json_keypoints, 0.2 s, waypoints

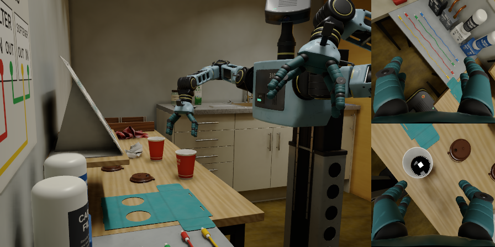R 367 -270 176, 20 28 -94, 82 -57 0, 97, tips 19 -57 131, 19 57 131, -19 57 131, -19 -57 131. L 333 478 374, 52 29 -80, 74 -63 25, 112, tips 19 66 131, 19 -66 131, -19 -66 131, -19 66 131. Base. Camera 751 1012 415, -30 -94 -15, -95 30 1
{"right": {"points": [343.9, -303.7, 289.1, 319.4, -236.6, 176.2, 415.3, -303.9, 176.2], "thumb": [18.6, -56.8, 131.2], "index": [18.6, 56.6, 131.2], "middle": [-18.6, 56.6, 130.8], "ring": [-18.6, -56.6, 131.1]}, "left": {"points": [270.9, 442.6, 470.9, 381.7, 436.4, 390.8, 284.5, 519.0, 358.1], "thumb": [18.6, 66.1, 131.0], "index": [18.6, -66.2, 131.0], "middle": [-18.6, -66.2, 131.0], "ring": [-18.6, 66.2, 131.0]}, "base": [0.0, 0.0, 0.000]}

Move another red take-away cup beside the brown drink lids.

{"right": {"points": [346.0, -271.6, 281.2, 310.1, -206.7, 170.2, 417.6, -253.5, 170.0], "index": [18.6, 57.0, 131.2], "middle": [-18.6, 57.0, 130.8], "ring": [-18.6, -55.9, 131.1]}, "left": {"points": [270.9, 442.4, 470.9, 381.8, 436.2, 390.8, 284.5, 518.8, 358.2]}}
